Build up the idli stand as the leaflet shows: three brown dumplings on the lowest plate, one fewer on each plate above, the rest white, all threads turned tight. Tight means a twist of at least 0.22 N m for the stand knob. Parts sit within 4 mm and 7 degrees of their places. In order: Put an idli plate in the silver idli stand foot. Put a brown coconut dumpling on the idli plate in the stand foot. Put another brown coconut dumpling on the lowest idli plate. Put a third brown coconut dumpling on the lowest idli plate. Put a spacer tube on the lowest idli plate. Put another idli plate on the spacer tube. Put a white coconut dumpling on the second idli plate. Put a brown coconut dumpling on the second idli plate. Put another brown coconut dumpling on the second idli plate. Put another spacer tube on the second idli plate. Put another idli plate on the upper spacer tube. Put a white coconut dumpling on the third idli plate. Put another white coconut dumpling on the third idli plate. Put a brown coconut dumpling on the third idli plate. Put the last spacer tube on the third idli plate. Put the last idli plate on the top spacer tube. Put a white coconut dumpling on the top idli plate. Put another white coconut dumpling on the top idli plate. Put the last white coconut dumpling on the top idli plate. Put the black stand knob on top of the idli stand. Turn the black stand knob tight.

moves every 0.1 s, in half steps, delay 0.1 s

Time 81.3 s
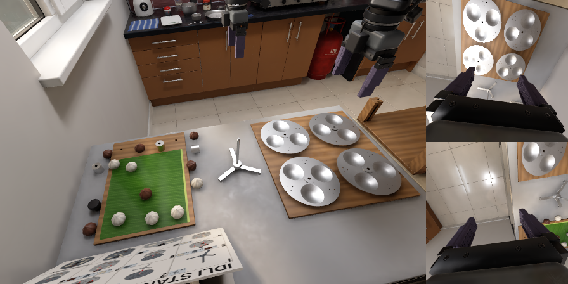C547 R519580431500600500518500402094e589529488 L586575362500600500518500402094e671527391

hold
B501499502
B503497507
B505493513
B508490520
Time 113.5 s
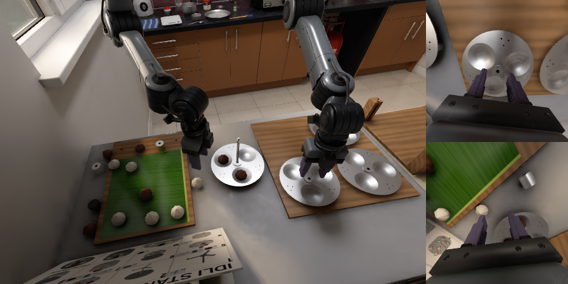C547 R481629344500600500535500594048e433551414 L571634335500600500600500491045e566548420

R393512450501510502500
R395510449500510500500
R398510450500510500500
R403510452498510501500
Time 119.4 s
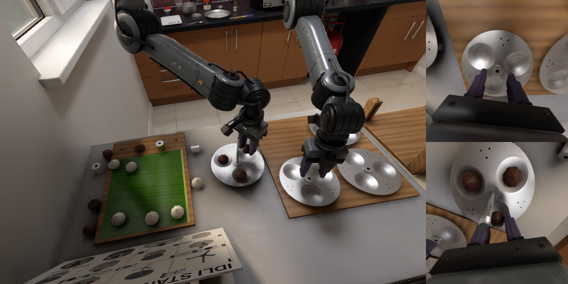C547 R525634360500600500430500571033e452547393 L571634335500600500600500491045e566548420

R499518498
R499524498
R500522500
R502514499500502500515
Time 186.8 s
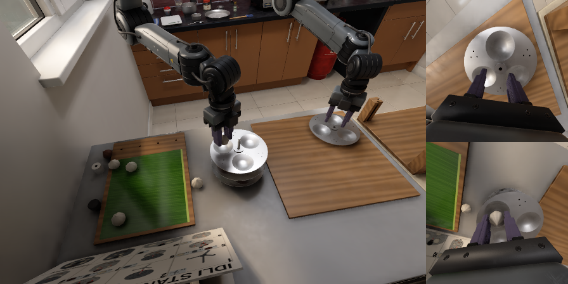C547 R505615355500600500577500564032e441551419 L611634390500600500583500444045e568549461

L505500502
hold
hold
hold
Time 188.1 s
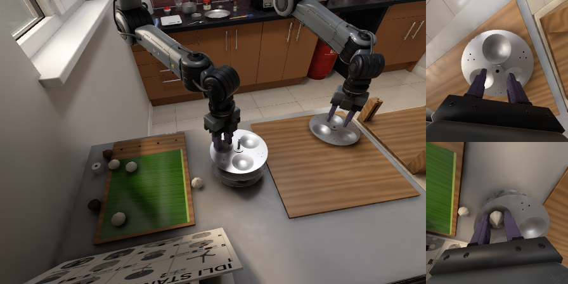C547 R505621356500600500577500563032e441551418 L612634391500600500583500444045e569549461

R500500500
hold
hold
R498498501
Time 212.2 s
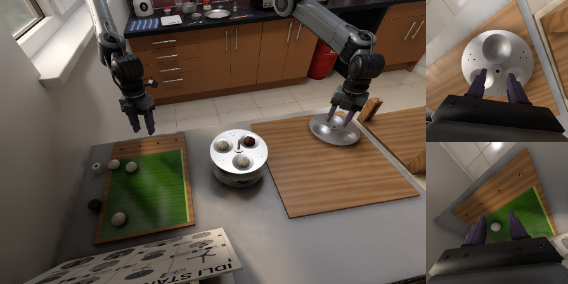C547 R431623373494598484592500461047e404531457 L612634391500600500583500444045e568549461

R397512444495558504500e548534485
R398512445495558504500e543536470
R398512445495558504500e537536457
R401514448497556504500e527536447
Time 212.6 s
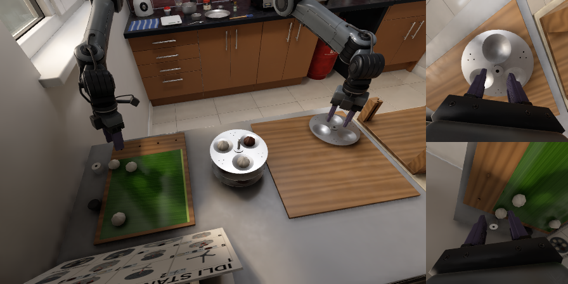C547 R408626361484598486566500425047e415539452 L612634391500600500583500444045e569549461

R413526454497548504500
R433536464498536505500
R462536481500520504500
R488530493499508503500
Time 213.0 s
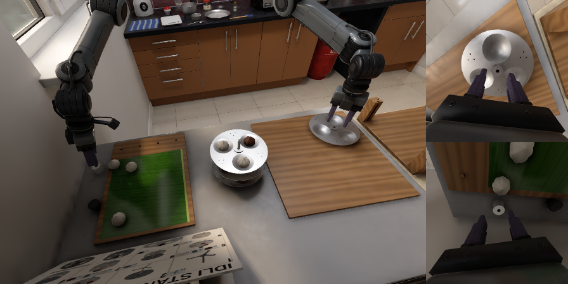C547 R393633353478597490542500409047e416544440 L611634390500600500583500444045e568549461

R497518499
hold
hold
hold
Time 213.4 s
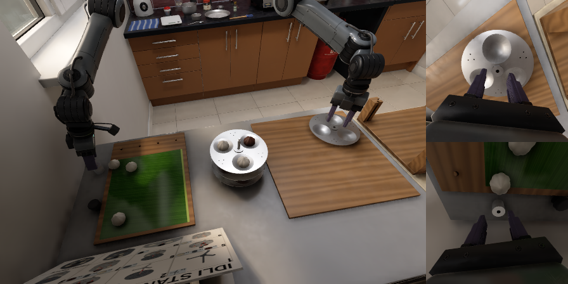C547 R393635353478597490541500409047e415544440 L612634391500600500583500444045e568549461

hold
R504506498
R507514496
R509526496
R506534495
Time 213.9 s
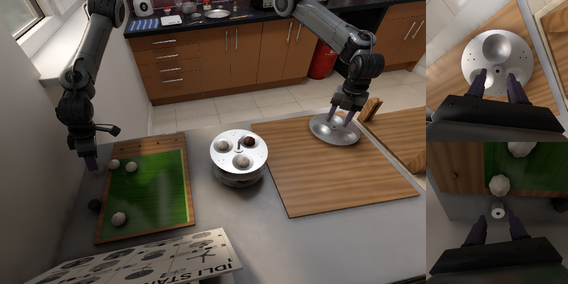C547 R394637353478597490541500409047e415544438 L612634391500600500583500444045e568549461

R504530498
R500520500500500500469
R500510500
hold
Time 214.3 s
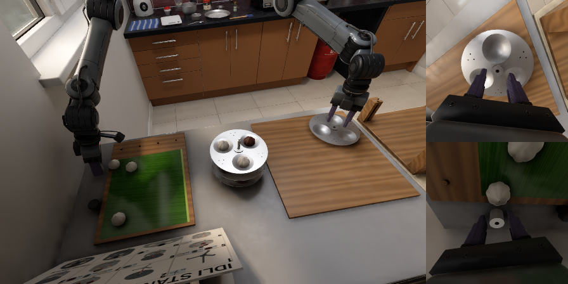C547 R394643352478597490541500409047e415545435 L612634391500600500583500444045e569549461

hold
hold
hold
R500496500
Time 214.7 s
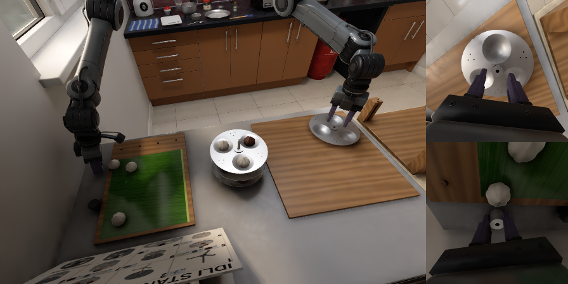C547 R394643352478597490541500409029e415545435 L612634391500600500583500444045e568549461

R500486500
R503472501500498500500
R518448500500492500500
R537432498500484500500
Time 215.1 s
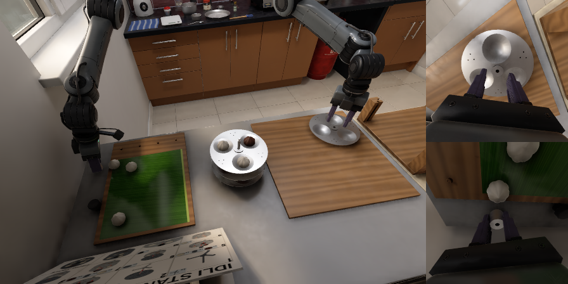C547 R396636352478597489544500410029e415544439 L611634391500600500583500444045e568549461

R570442497500468500500e491488531
R601458497502456499500e477484520
R615470498502450499500
R616474497500448500500
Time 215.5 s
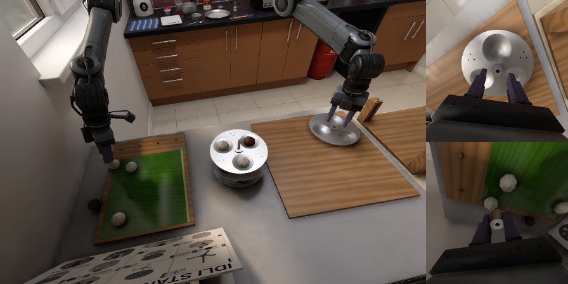C547 R416626352482597484569501427029e411541444 L612634391500600500583500444045e569549461

R618476496499448498500
R619476498501448497500
R619474498502448499500
R619474498500448500500
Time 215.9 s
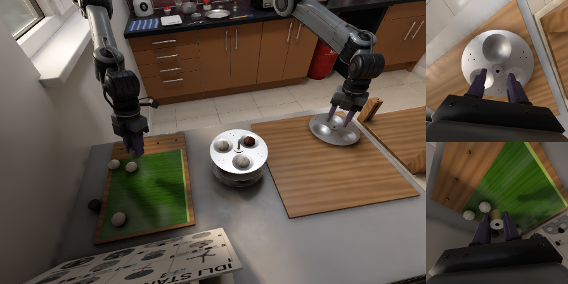C547 R442620351490597478592501460029e405540438 L612634391500600500583500444045e569549461

R616474497499448498500
R617476498499448498500
R620476499500448500500e519518444
R617474498502448499500e534522446
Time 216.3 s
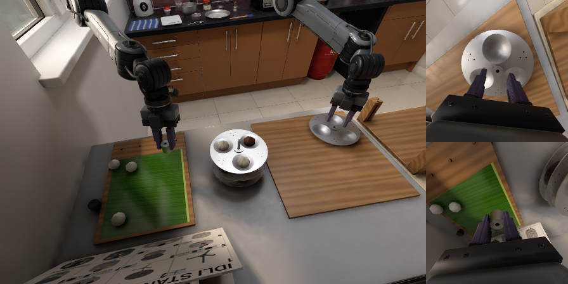C547 R468615351499597475600501499029e406542426 L612634391500600500583500444045e569549461

R617474498502448499500e550526456
R618474500502448499500
R621474501500448500500
R615476499500450500500
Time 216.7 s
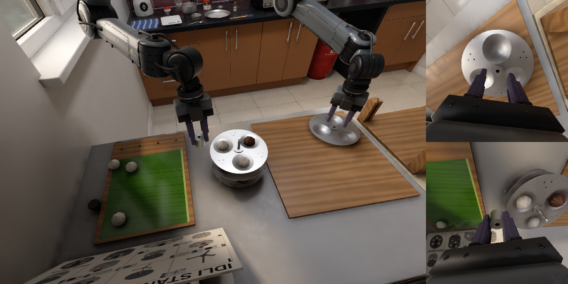C547 R494609351509597478592501539029e418548417 L612634391500600500583500444045e569549461

R606476499500454500500
R595478503501458497500
R567486501501470497500
R540492500500482500500
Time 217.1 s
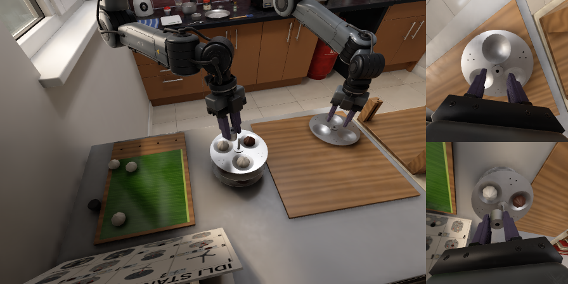C547 R515605351516597482576500565029e434551411 L612634391500600500583500444045e569549461

R516496501
R504498500
hold
hold
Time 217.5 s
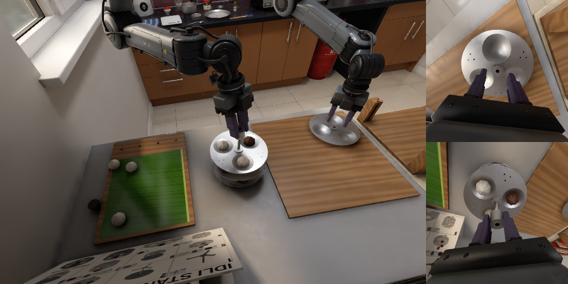C547 R517604351516597482574500567029e435551411 L612634391500600500583500444045e568549461

hold
R497504499
R497508499
R497514499
R500516500
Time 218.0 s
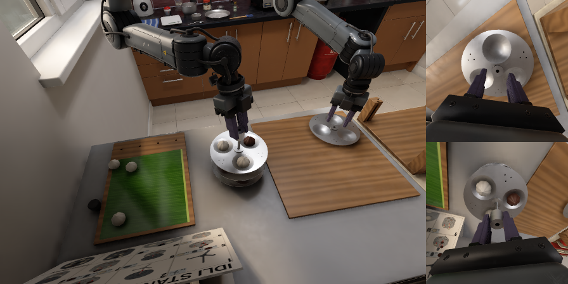C547 R517606351516597482574500567029e434550410 L612634391500600500583500444045e568549461

R504512503
R505508506
R497506499
R490506494
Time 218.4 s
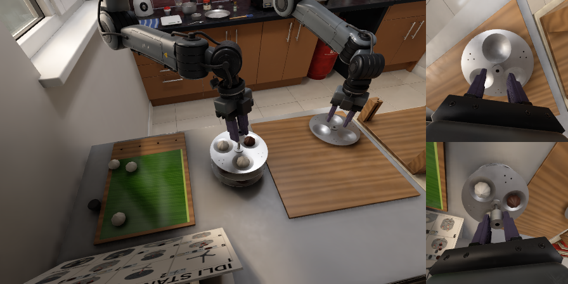C547 R517608351516597482574501567029e433550408 L612634390500600500583500444045e568549461

R499506498
R504506505
R503510505
R499508498
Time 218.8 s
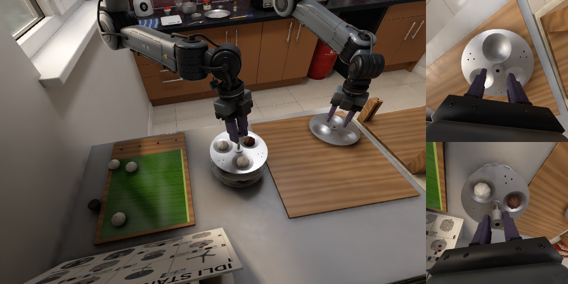C547 R517609351516597482574501567029e433550407 L611634390500600500583500444045e568549461

hold
hold
hold
R498506501 L500506500
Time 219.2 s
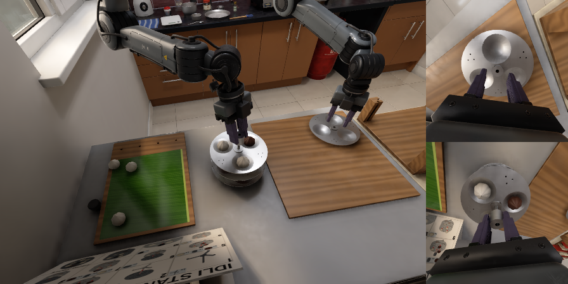C547 R517610351516597482574500567029e433550407 L612634391500600500583500444045e568549461

R498516501 L502514499
R499526498 L502524499
R499532498 L502530499
R500526500 L501524502
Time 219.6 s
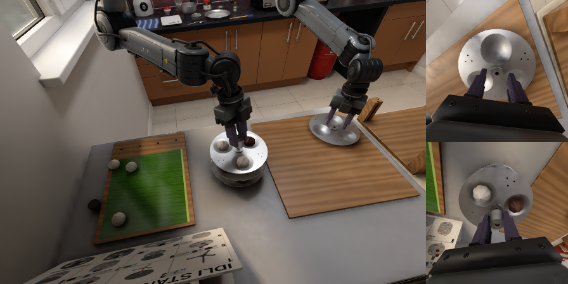C547 R517615351516597482574500567029e432550405 L612639391500600500583500444045e572549461

R500516500500500500510 L500516500499500498471
R498508501
L501502502
hold
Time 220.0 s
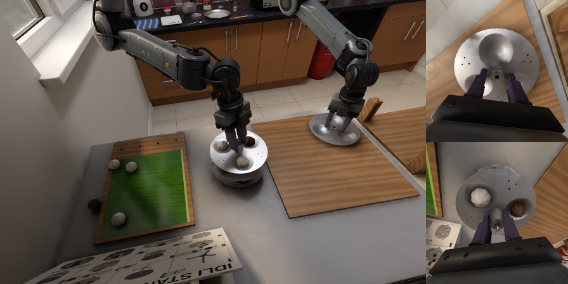C547 R517617351516597482574500567031e431549404 L612641391501600500583499444032e573549461

hold
hold
R500498500 L500498500
R500488500 L499490498
R503472501 L499478498
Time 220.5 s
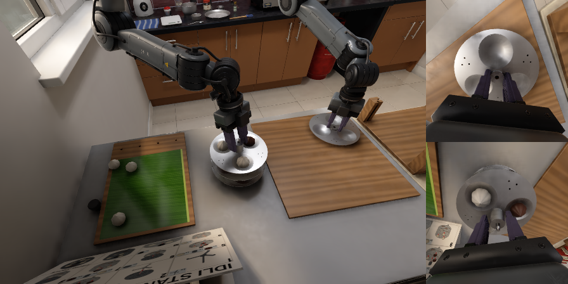C547 R516616351516597482574500567039e431549404 L612640391501600500583499444029e572549461

R500448500 L496458497
R493432499500504500500 L489436496501498502500
R464446500503520501500 L472424489501496502500
R436476500504538505500 L453422481502492499500
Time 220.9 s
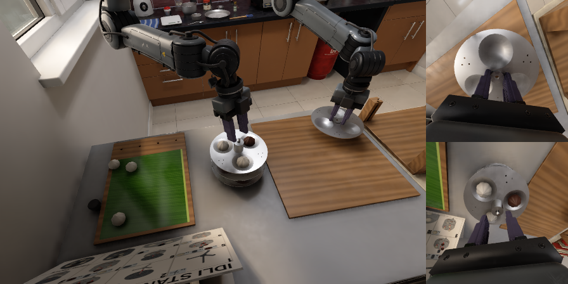C547 R513604351515597482578499563039e434551413 L609627389500600500583500445029e564550460

R410508502507550505500 L431436472502488499500
R395530500506558504516 L415454463500486500500
R390538503506562504500 L408468462500486500500
R390538503508564503500 L406476462500484500500
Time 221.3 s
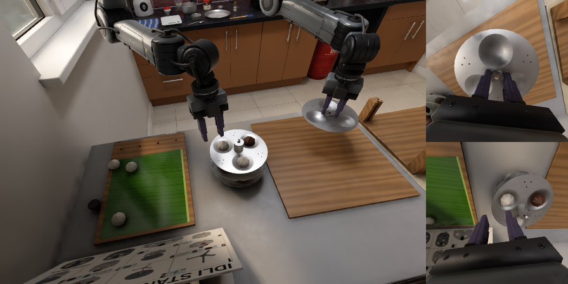C547 R491609351504598483597500524039e424549422 L591616382501600500589499454029e556549462

R392538502507564501500 L407478461498484501500
R392538502507562501500 L406476462499484503500
R392538502506562499500e502492546 L403476461501484502500
R394538503508562498500e517494543 L405476460500484500500
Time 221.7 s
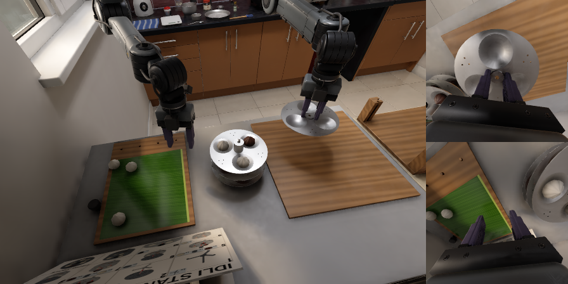C547 R467617352498599489597500476055e423547434 L570611374500600500594500466029e559549462

R393538503508562498500e532498538 L407478461500486500500
R395540504507564496500 L407478461498486501500
R394538503505564497500 L405476460498484501500
R396536502505560496500 L405476460501484502500
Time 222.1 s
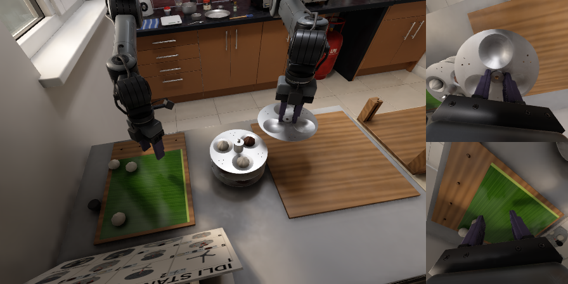C547 R443626353497600496574500433055e432547440 L549606365501600500597499477029e563551454

R404534500505556496500 L405476460501484502500
R419530502505548496500 L406476459500484500500
R442520499501534497500 L408476462500486500500
R466512499500520500500 L414480464499486503500
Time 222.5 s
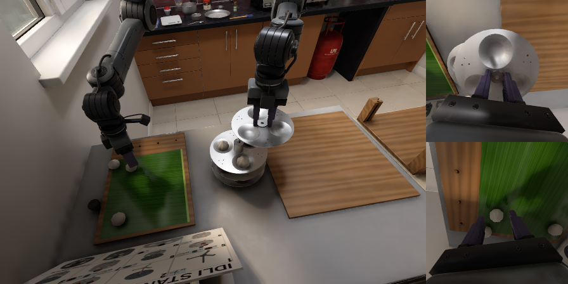C547 R425632353500600500545500411055e442549437 L529601356501600500599499489029e560551440

R485506501500510500500 L428500471499488503500
L449522478500492500500
L472526489500496500500
L491522495
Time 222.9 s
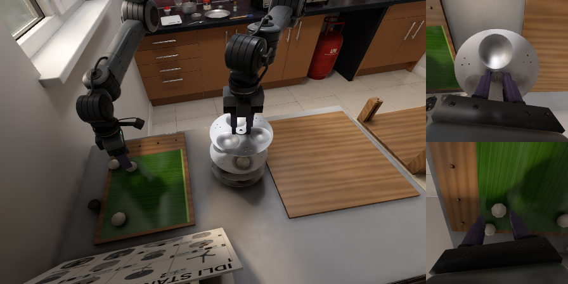C547 R423633353500600500541500409055e442549436 L517604351501600500600499496029e557550432

L498514501
hold
hold
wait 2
L502504499
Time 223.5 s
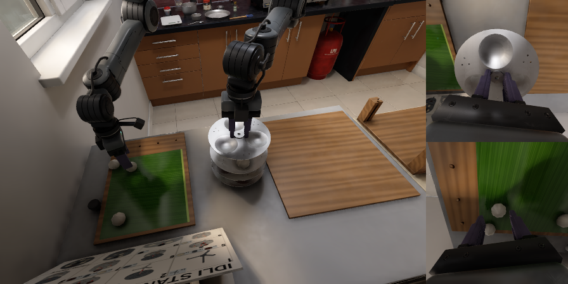C547 R423633353500600500541500409055e442549436 L516605351500600500600500496029e557550432

L502510499
L503514501
L503514501
L500516500
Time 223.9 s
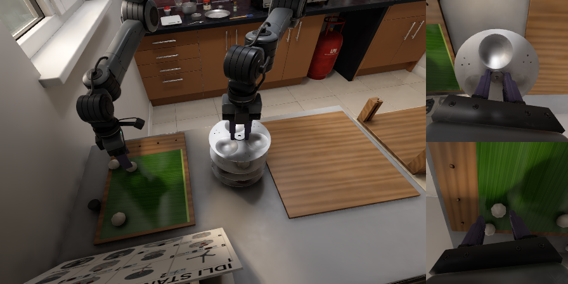C547 R423633353500600500542500409055e442549436 L517608351500600500600500496029e558550432

L502516499
L506510499
L508506498
R502500499 L500506500
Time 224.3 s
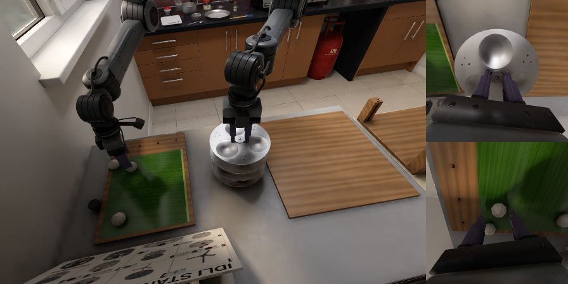C547 R423633353500600500541500409055e442549436 L517611351500600500600500496029e558550432

L491508500
L496510500
L506504499
L504502500
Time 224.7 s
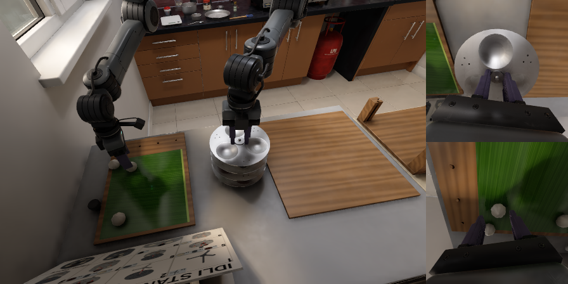C547 R423633353500600500542500409055e442549436 L517612351500600500600500496029e558550431

L498500501500498500500
L497500499
L497500499
hold
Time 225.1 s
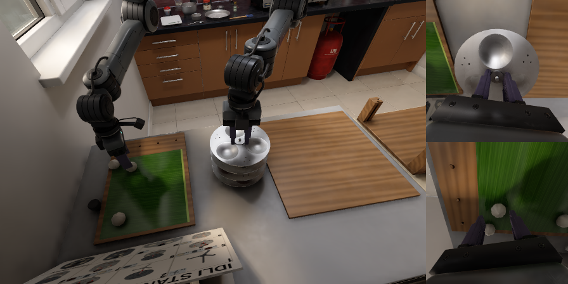C547 R424633353500600500542500409055e442549436 L517613351500600500600500496029e558550431

hold
R502508499
R503518496
R505530496
R505538497
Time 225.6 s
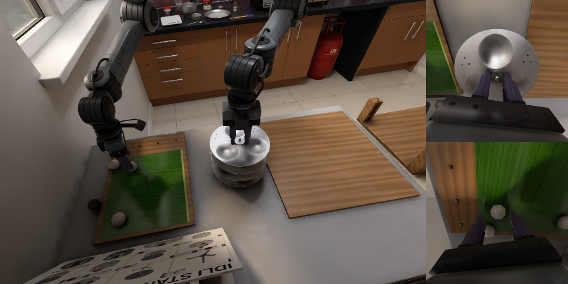C547 R424636352500600500541500409055e441549435 L517613351500600500600500496029e558550431

R504532498
R500522500500500500477 L500500500500500500513
hold
hold
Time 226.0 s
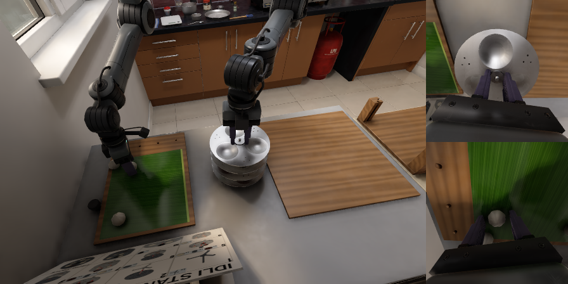C547 R425642352500600500541500409055e439550433 L517613351501600500600499496029e558550431

R500500500
hold
hold
L500498500
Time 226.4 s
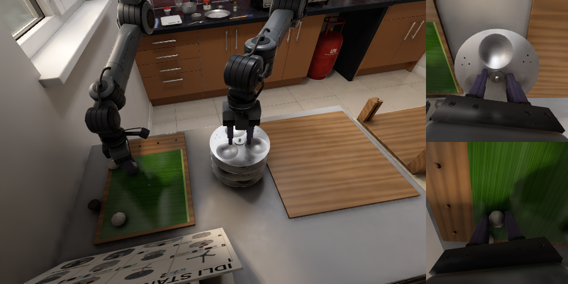C547 R425642352500600500542500409034e439550433 L517613351501600500600500496042e558550431

L500488500
R500498500 L501474502
R500486500 L512458503
R504468500500498500500 L529448504
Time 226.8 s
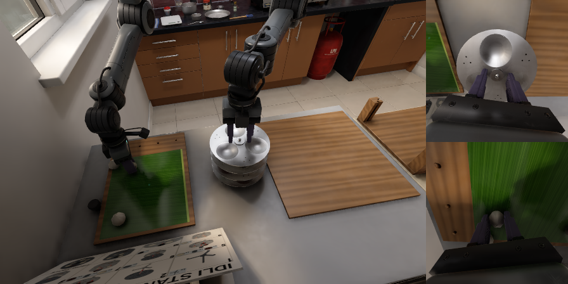C547 R425642352500600500542500409033e440550434 L517608351500600500600500496042e558550432

R519444502500490500500 L558466510
R538428506500480500500 L588494515
R573434509500462500500 L603512519
R602448513502446499500 L605518520
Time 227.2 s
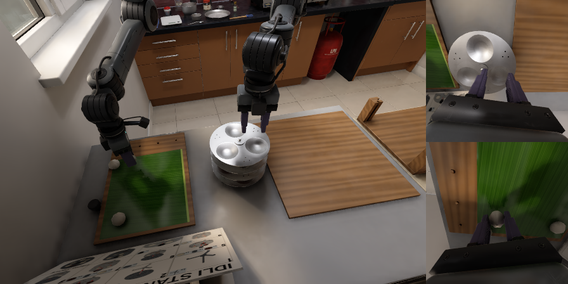C547 R431629353500600499552500414033e442548440 L532603354500600500600500496042e561551441

R612458515503440501500 L604520518
R613460514500440500500 L607522519
R613462514500438500500 L606520517
R618462514502438499500 L604520518
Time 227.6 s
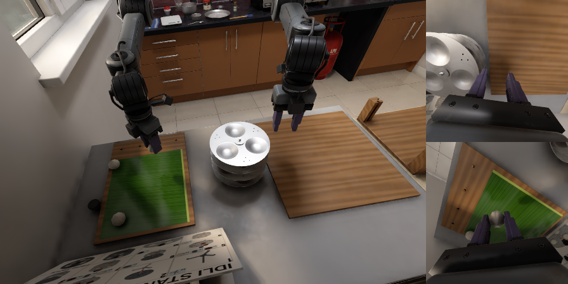C547 R455619356500600500584500446033e435547442 L556608358500600500600500496042e562551448

R615460513502440499500 L595518516
R615460513499438498500 L580516514
R615462513499438498500e528512462 L556512510
R615462513502438499500e547512459 L534506506
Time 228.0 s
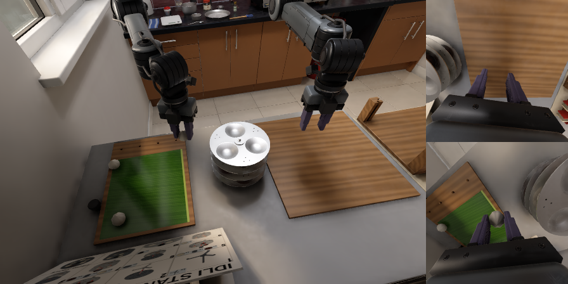C547 R481610359500600499600500491033e436549434 L575611362500600500600500496042e561551450

R615460513502440499500e554508460 L516502501
R613464514502440499500e559504460 L504500500
R599480512500446500500e552504461
R580498510500458500500e538502464
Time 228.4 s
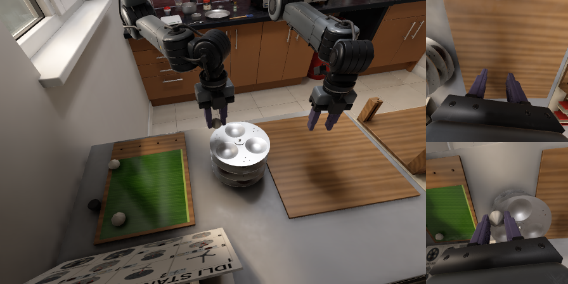C547 R506602362500600500593500536033e447551425 L578612362500600500600500496042e562551450

R547516506502476499500
R519526502502490499500
R503520501
R500506500
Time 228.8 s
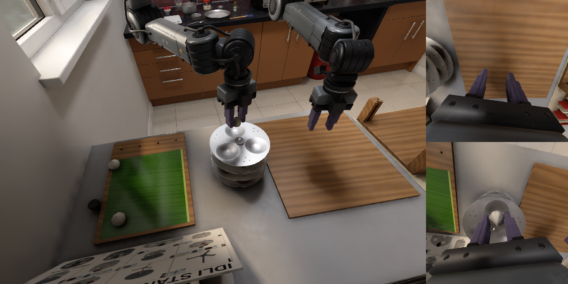C547 R515606363499600500586501551033e449551420 L578612362501600500600499496042e562551450

hold
hold
hold
R500504500
